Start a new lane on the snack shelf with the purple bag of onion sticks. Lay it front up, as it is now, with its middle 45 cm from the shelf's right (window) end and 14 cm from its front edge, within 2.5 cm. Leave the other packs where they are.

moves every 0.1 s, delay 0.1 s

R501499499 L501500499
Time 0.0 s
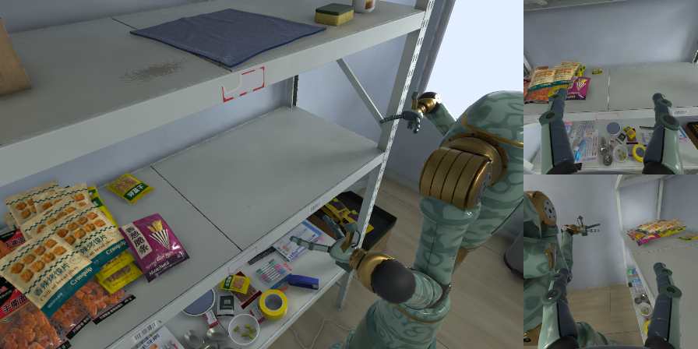C538 R596608451427507432432512573083t500451596i500549597e673642457 L528615362431507572572514568083t500550596i500451597e596654358

R501501499 L501501499
R500505499e499506499 L500505499e504504495
R500510499e498512500 L500510499e506509492
R501514498e498517500 L501514498e506514492
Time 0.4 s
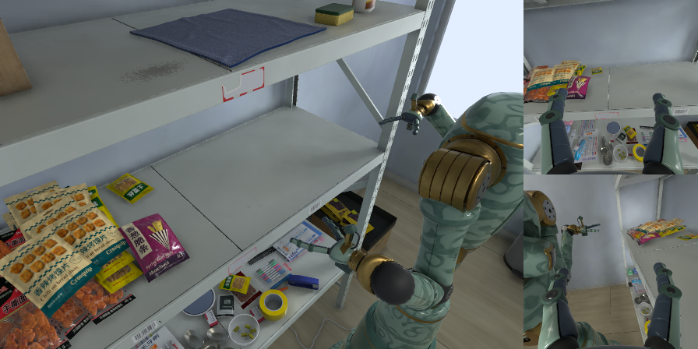C538 R596610451427507432432512573083t500451596i500549597e672645457 L528617362431507572572514568083t500550596i500451597e598655357

R501518499e499520499 L501518499e506517494
R501523499e500522498 L501523499e507518496
R500525499e501523496 L501526499e508519498
R500522499e500522498 L500523499e505519497
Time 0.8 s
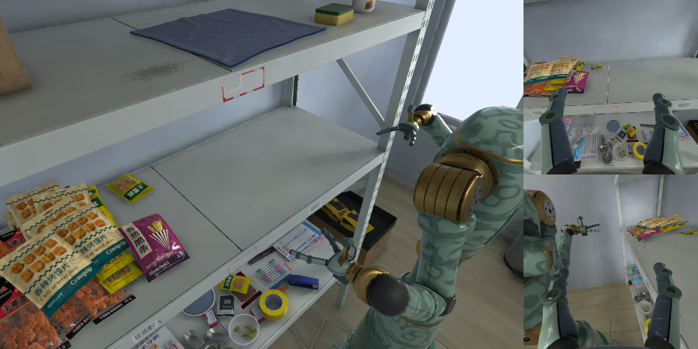C538 R596620451427507432433512573083t500450596i500549597e672654455 L528628362431507572572514568083t500550596i500451597e601664355

R501520499e499521500 L500519499e503519496
R501519499e500521500 L500519499e502519496
R500520499e500521500 L501520499e503519497
R500520499e499521500 L501520499e503519498
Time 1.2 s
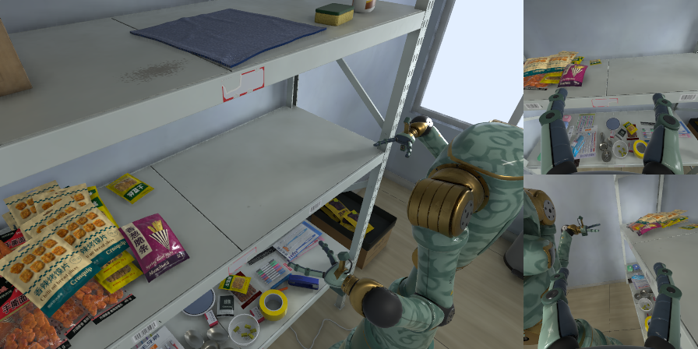C538 R596630451427507432432512573083t500450596i500549597e672664455 L528637362431507572572514568083t500550596i500451597e602672354

R501519499e499520500 L500519499e502519497
R501519499e500520500 L500520499e502519497
R500519499e499520501 L501519499e501519497
R500519499e499521500 L501519499e502519498
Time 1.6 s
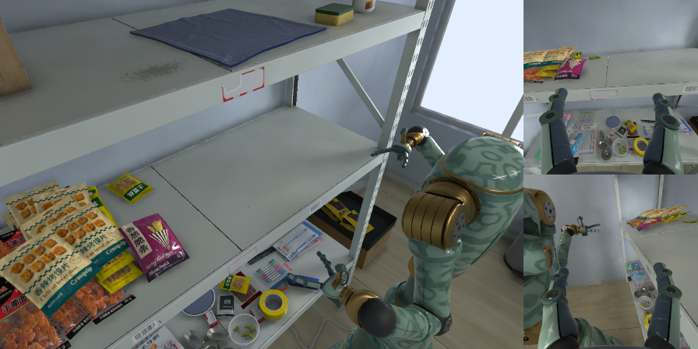C538 R596639451427507432432512573083t500450596i500549597e672673455 L528646362431507572572514568083t500550596i500451597e603681353

R501520499e500520499 L500520499e502519498
R501520499e500520499 L500520499e502519498
R500519499e499520500 L501519499e502519498
R500518499e499520501 L501519499e502518497
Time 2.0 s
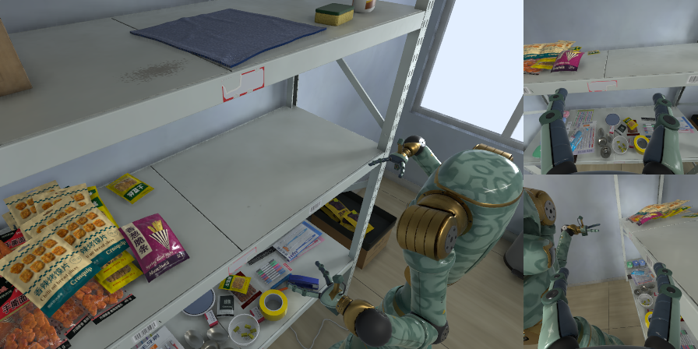C538 R596648451427507432432512573083t500450596i500549597e671682455 L528655362431507572572514568083t500550596i500451597e604689352

R501519499e499520500 L500519499e502519497
R501519499e499520500 L500519499e501519497
R500519499e499521500 L500519499e502519497
R500519499e499521500 L501519499e503518497
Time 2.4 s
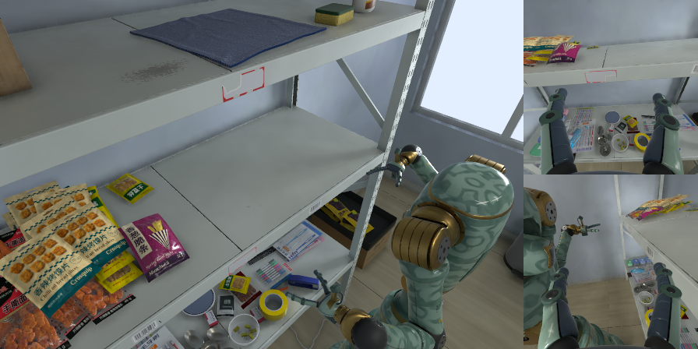C538 R596657451427507432432512573083t500451596i500549597e671691455 L528664362431507572572514568083t500550596i500451597e605697350

R501517499e499520502 L501517499e502518496
R501513499e498518504 L501513499e500517494
R500507499e498512503 L500508499e500511494
Le501503497
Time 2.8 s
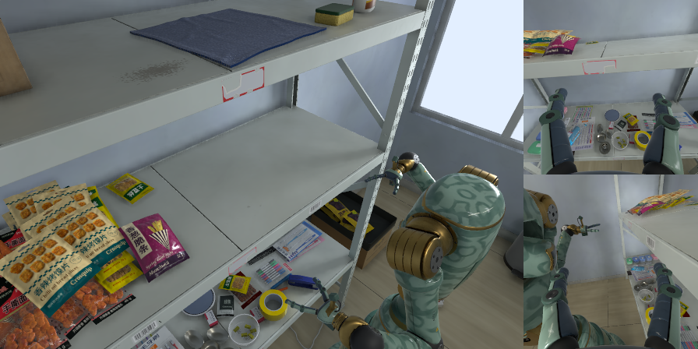C538 R596662451427507432432512573083t500450596i500549597e670699456 L528670362431507572572514568083t500550596i500451597e605704348

hold
hold
hold
hold
Lt500505498i500495498
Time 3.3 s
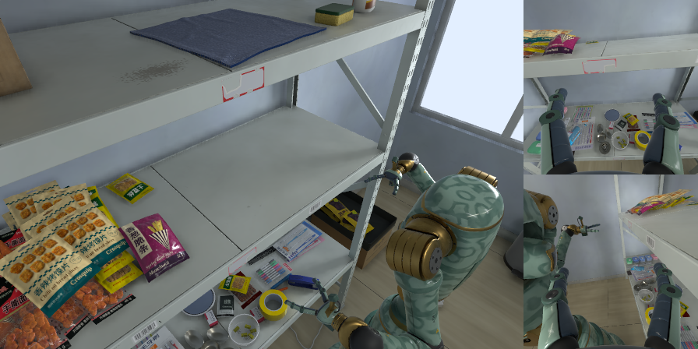C538 R596662451427507432432512573083t500451596i500549597e670699456 L528670362431507572572514568083t500550596i500451597e605704348

Lt500513493i500487493
Lt500519487i500481487
Lt500518485i500482485
Li500487489
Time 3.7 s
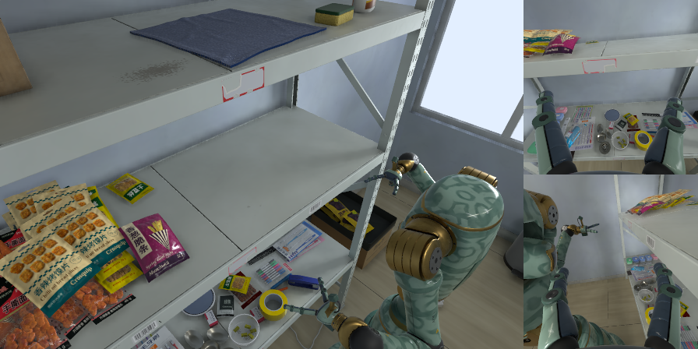C538 R596663451427507432432512573083t500450596i500549597e670699456 L528670362431507572572514568083t500568584i500434586e605704348

hold
hold
hold
L494498501499500499500
L486495504498499498500
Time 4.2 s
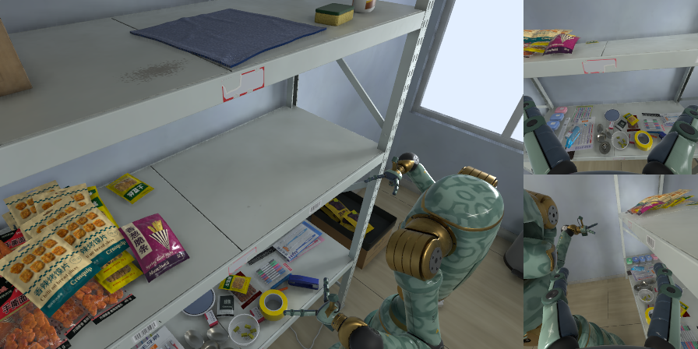C538 R596663451427507432432512573083t500450596i500549597e670699456 L527670362431507572572514568083t500573579i500427580e604704347

L475493506497498496500
L467491508496498494500
L460489509495498493500
L455487511495498492500
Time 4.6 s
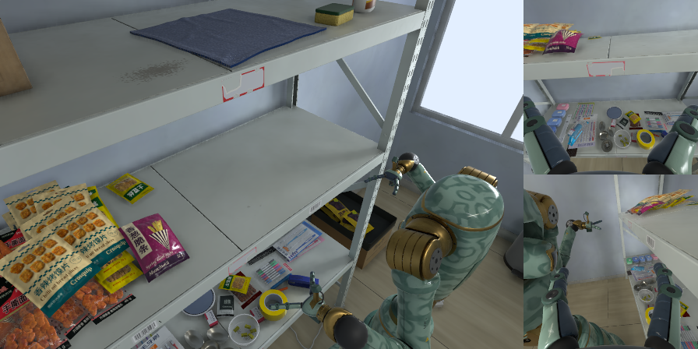C538 R596663451427507432432512573083t500450596i500549597e670699456 L515666365430516570571512569083t500573579i500427580e587702338

L454487512495498492500
L454487512494497492500
L454486512494497491500
L455486512494497491500
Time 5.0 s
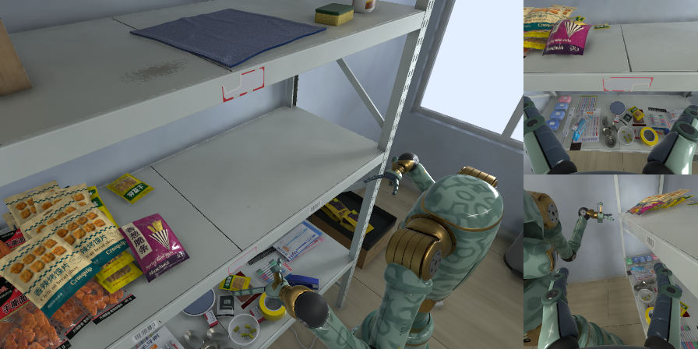C538 R596663451427507432432512573083t500450596i500549597e670699456 L494661371431531565570509571083t500573579i500427580e562692330

L455486512493497492500
L455486512494498492500
R502500500 L455486512494498491500
L457487512494498492500e464451503
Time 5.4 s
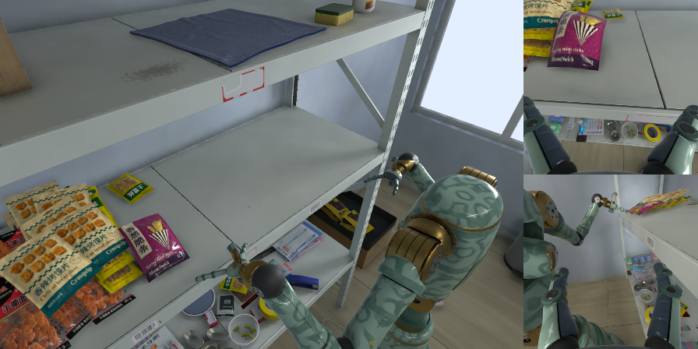C538 R596663451427507432432512573083t500450596i500549597e671699456 L473656376434546559569506572083t500573579i500427580e543673329

L469490508495498494500e476461504
L482493504497498496500e487471501
L489494504498499498500e492474498
L489495505499500498500e493472498
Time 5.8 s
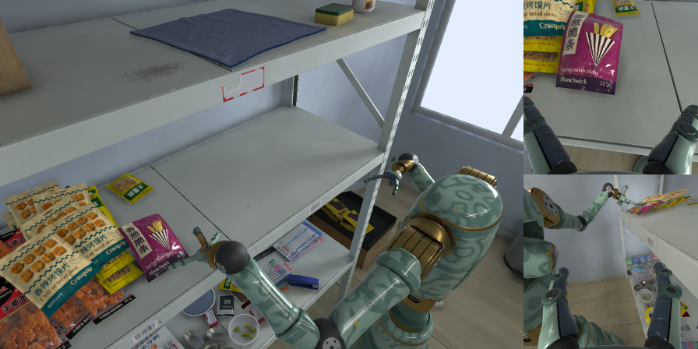C538 R596663451427507432432512573083t500450596i500549597e671699456 L460652379437556554567505574083t500573579i500427580e535658329

L488496504499500498500
L488496502498499498500e492477505
L488496501498498497500e491490512
L484494503498499497500e483503528
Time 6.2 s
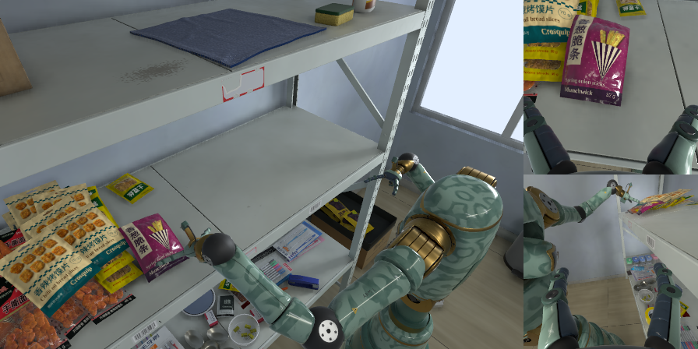C538 R596663451427507432432512573083t500450596i500549597e671699456 L454651380438559551566504575083t500573579i500427580e532649331

L480493506497499496500e479510543
L480492509496499496500
L484492508497500497500
L490493505498500498500
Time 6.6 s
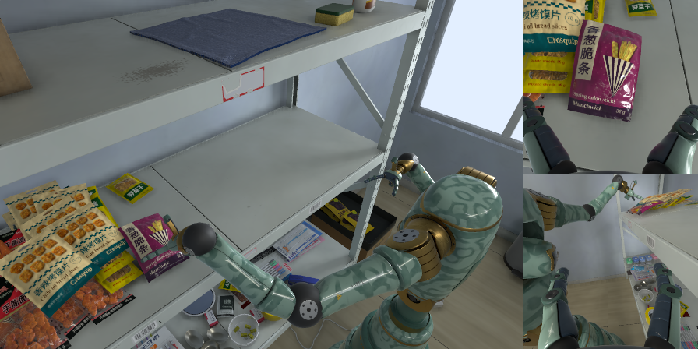C538 R596663451427507432433512573083t500450596i500549597e671699456 L444649383441565548565504576083t500573579i500427580e523649348

L496496502
hold
hold
hold
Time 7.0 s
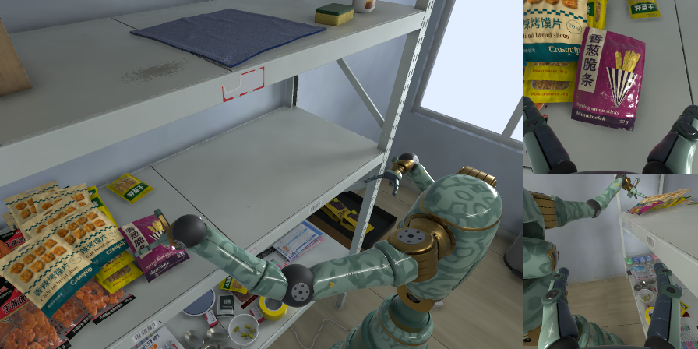C538 R596663451427507432432512573083t500450596i500549597e671699456 L442648383442567547565504576083t500573579i500427580e522647351

hold
L502498500
L504497500
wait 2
L502499499
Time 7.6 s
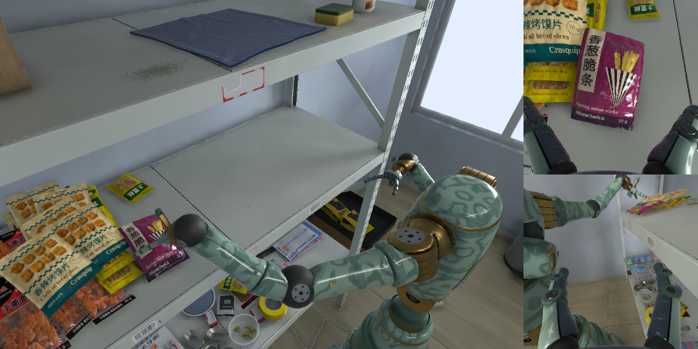C538 R596663451427507432432512573083t500450596i500549597e671699456 L443647383442567547565504576083t500573579i500427580e523647351

hold
L501499500501499500500t500498502i500505504
L496500502504497501500t500488510i500512510
L490500504509494503500i500512509
L486501505512492505500t500490507i500512508
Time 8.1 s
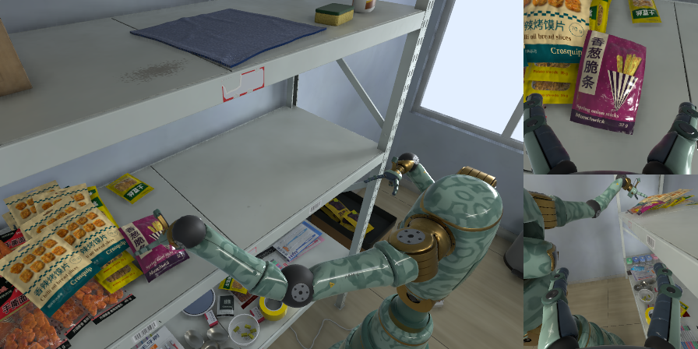C538 R596663451427507432432512573083t500450596i500549597e671699456 L440647384438562548561499579083t500564587i500437588e522648352

L485502505513491505500t500495504i500510507
L484501505514491505500t500496503i500511506
L484502506514491505500t500491506i500505503
L484503507514490505500t500493504i500505502
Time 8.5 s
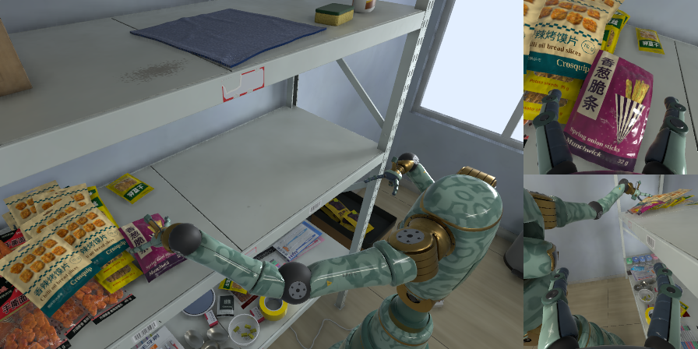C538 R596663451427507432432512573083t500450596i500549597e671699456 L432649387427547551551486585083t500557592i500448595e522650356

L484504507513491505500t500495503i500503502
L486507507508494503500t500496502
L489510507503498501500t500491503i500515504
L494510506t500498501i500501500
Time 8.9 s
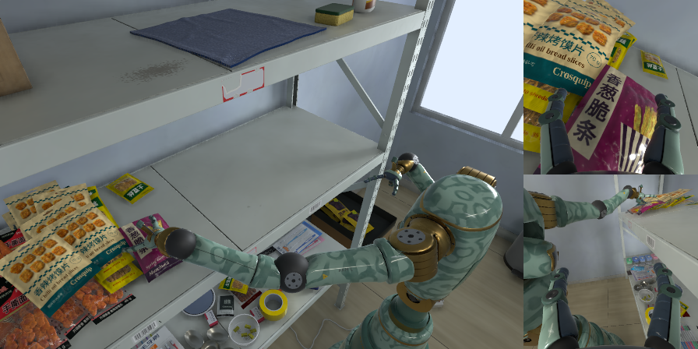C538 R596663451427507432432512573083t500450596i500549597e671699456 L424652390421537549543477587083t500549596i500453598e520648364

L498508505i500497499
L500504503
hold
L503499500
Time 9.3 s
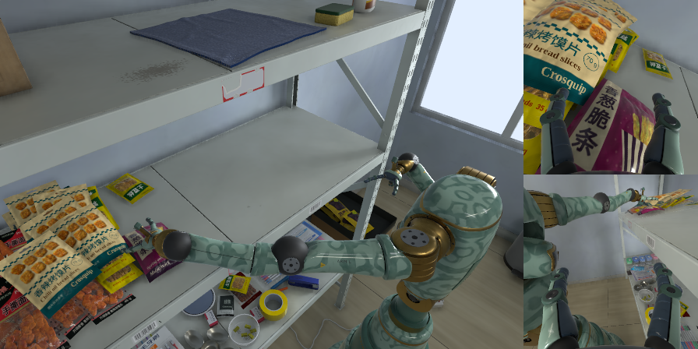C538 R596663451427507432432512573083t500450596i500549597e671699456 L423655391421537549544477587083t500549596i500451597e520643368

hold
L503499499
L504499499t500505497i500496497
L508500499495502499500t500516489i500484489
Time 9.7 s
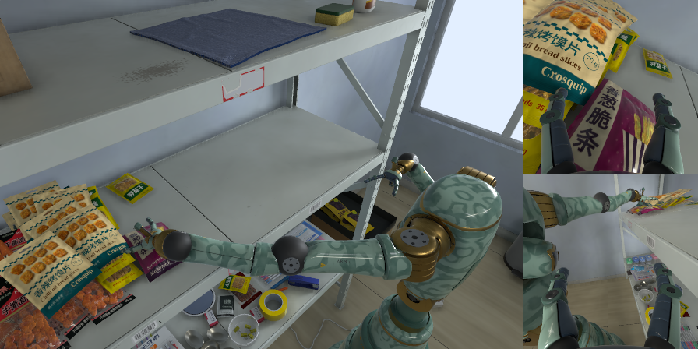C538 R596663451427507432432512573083t500450596i500549597e671699456 L423655391421537549544477587083t500551596i500450596e520645367

L513501498489505496500t500522483i500477483
L516502497487506494500
L518503497486507494500
L518505498485507494500
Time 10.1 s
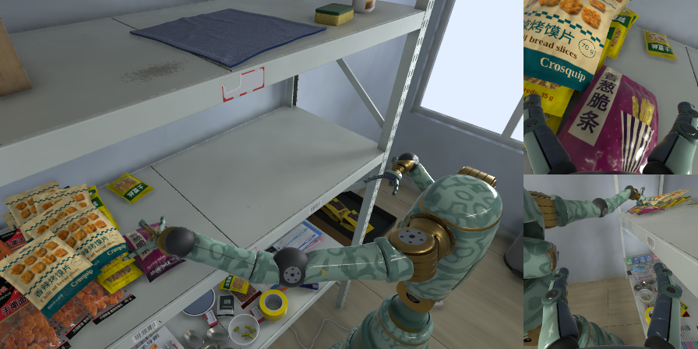C538 R596663451427507432432512573083t500450596i500549597e671699456 L429657390429552547550490586083t500569583i500430583e521649362

L517506498485507494500
L514510498488506496500
L512514498492504497500t500504496
L508515498495502498500
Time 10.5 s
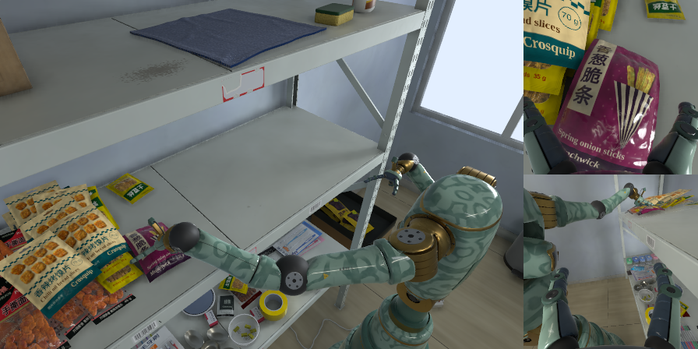C538 R596663451427507432432512573083t500450596i500549597e671699456 L434662390437565542557502582083t500569583i500427580e521651358

L504513499497501499500
L502507500
hold
hold
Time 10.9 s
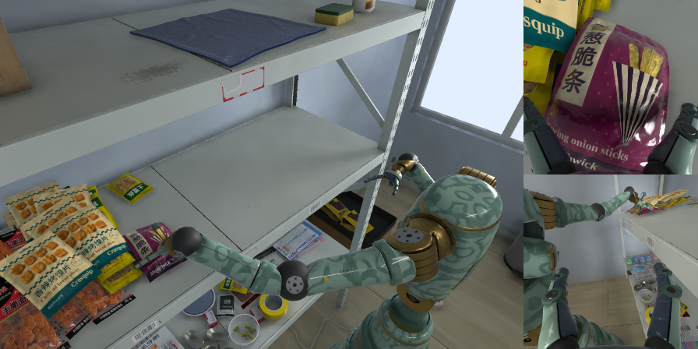C538 R596663451427507432432512573083t500450596i500549597e671699456 L435666389438567541558504581083t500570582i500427580e522652358

Lt500499500i500505504
Lt500490508i500512510
Lt500489508i500512509
Lt500489508i500512508
Lt500492506i500510507
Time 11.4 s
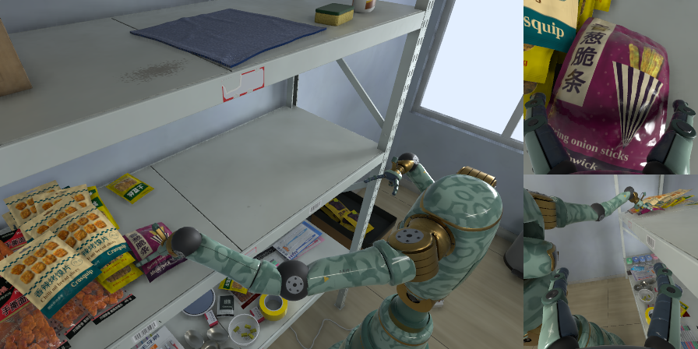C538 R596663451427507432432512573083t500450596i500549597e671699456 L435666389438567541558503581083t500561589i500438589e522652358

Lt500488507i500512507
Lt500486505i500512505
Lt500488503i500513503
Li500511501
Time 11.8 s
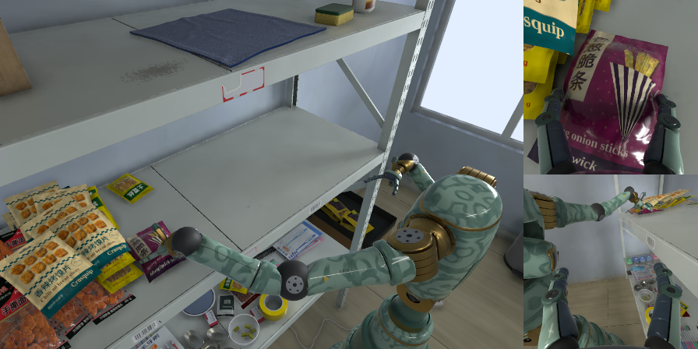C538 R596663451427507432432512573083t500450596i500549597e671699456 L435666389438567541558503581083t500547596i500451596e522652358

Lt500497500i500513500
Lt500497500i500512500
Lt500491500i500512500
Lt500490500i500513500
